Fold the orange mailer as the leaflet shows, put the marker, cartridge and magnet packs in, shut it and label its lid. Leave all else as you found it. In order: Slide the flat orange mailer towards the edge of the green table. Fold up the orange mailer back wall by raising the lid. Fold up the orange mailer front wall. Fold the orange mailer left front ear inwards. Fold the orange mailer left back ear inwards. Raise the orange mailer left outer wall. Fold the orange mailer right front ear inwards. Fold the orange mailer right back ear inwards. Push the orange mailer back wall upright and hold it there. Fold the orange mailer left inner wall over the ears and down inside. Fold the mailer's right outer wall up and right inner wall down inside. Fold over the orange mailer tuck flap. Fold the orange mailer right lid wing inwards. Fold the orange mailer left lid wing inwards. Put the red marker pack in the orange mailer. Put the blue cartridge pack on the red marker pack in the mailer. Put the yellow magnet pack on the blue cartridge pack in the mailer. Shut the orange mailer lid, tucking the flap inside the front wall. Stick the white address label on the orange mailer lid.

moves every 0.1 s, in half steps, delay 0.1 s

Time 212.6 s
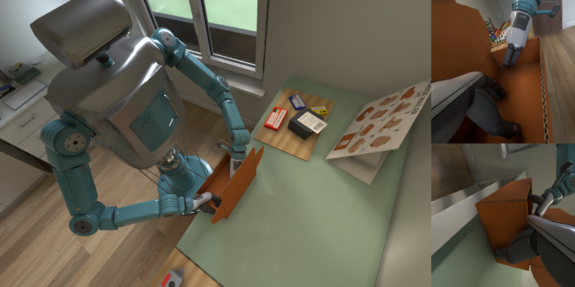C558 R469715296550577461562500579005t517542624i520560624m505563622e363664282 L487716331478597496496503600066t516495624i521413626m504415624e480662425

Ri500489496
R502506503t501524489
Lm500498501
B504498501
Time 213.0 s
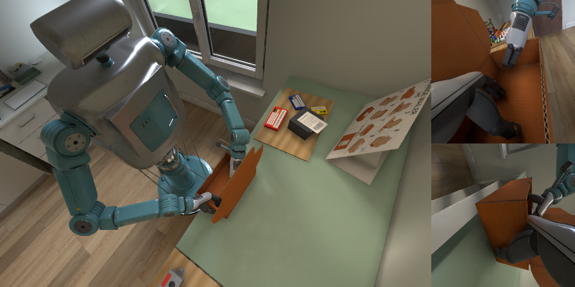C558 R469715296550577460562500579005t517542624i521561624m505563623e363664282 L487716331478597496496503600066t516495624i521413626m504414624e479662425

B516494505
L502508499 B530489510
B541485513
B544484514
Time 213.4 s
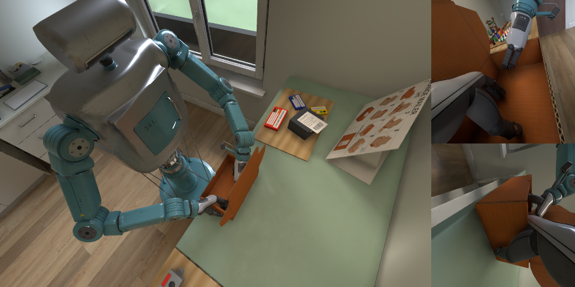C558 R477715291552577462560500580005t517544624i521562624m505564623e369664277 L494716326478597495494503600067t517496624i521413626m505415624e483662421

Rt501521490i499487495m500497499 B539486512
B527490509
B512496504
hold
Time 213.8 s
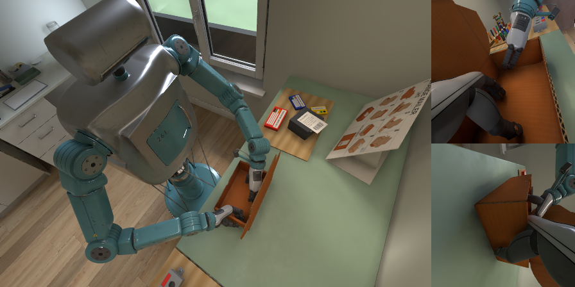C558 R491715282553577464557500582005t517544624i521562624m505564623e385664262 L507716317477597495490503599067t517496624i521413626m505415624e494662411

hold
Rt501522490i499485495m500496499
hold
hold
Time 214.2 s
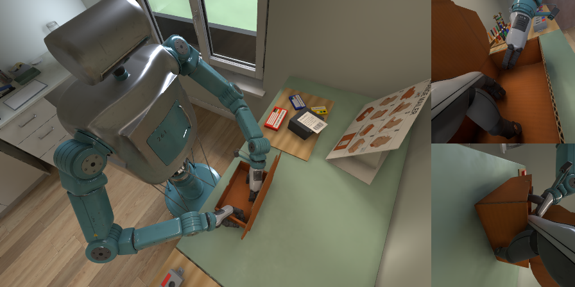C558 R491715282553577464557500582005t517544624i520562624m505564623e386664262 L507716317478597495490503599066t517495624i521413626m504413625e494662411

R500494500500500500500t501517493i500489496m500497499 L500506500500500500500
R500486500t500506498i500496499m500499500 L500512500
R504480500t500499500i500501500m500501500 L501518502
R503474501i500501500m500502500 L500524504
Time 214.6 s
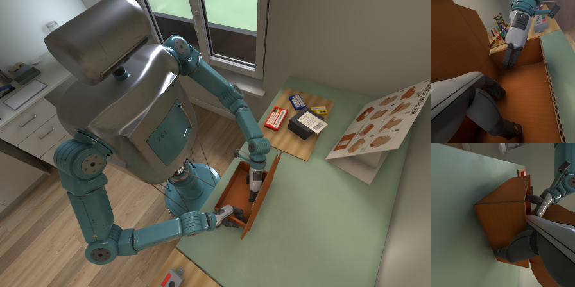C558 R491714282552578464557500582006t517542624i521562625m505564623e386663261 L507716317478597494490504599067t517496624i521413626m505415624e494662411

R502442499t500499500i500502500m500502500 L499524503
R501416497502500499500t500499499i500503500m500503500
R498402489515500498500t500493499i500506500m500506500 L499524505
R492408484528498497500t499480499i500512500m500513501
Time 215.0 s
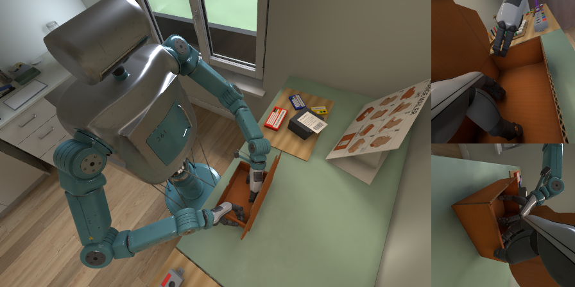C558 R491700282553577465557498582011t517540624i521565625m505567623e385661259 L507716317478597495490503599068t517497624i521413626m505415624e494661410

R488424477541498494500t499476501i500517501m500518502
R484442474547498493500t499476501i500519501m500519502e468436451
R485454472551500492500t499479500i500519500m500519500e466448467
R486462469551500492500t499482500i500515500m500517500e467478492
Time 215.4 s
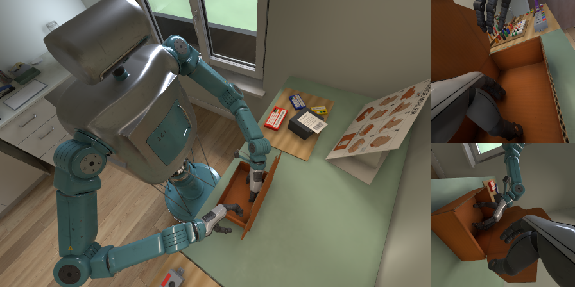C558 R488685278557581489555472578057t516515625i521585626m504587626e381649248 L507716317478597495490503599068t517497624i521413626m505415624e494661410

R485468472551500492500m500510500e469506514
R484470474551498492500t500494500i500503500m500503500
R486472473551498492500i500498500m500497500
R487474475553500491500i500496500m500496500
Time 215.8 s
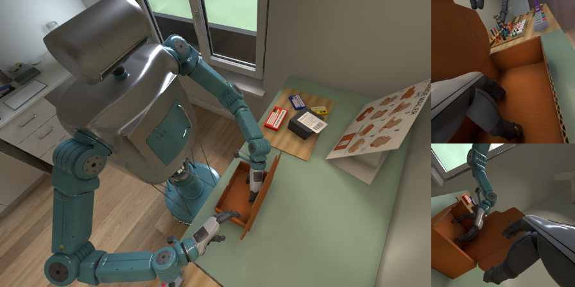C558 R485677273562576519552442563083t515500625i521597626m504600625e374648249 L507716317478597495490503599068t517497624i521413626m505415624e494661410

R489476474553500491500m500495500
R491476473550498491500m500496500
R495476473549498492500
R498478473550498493500
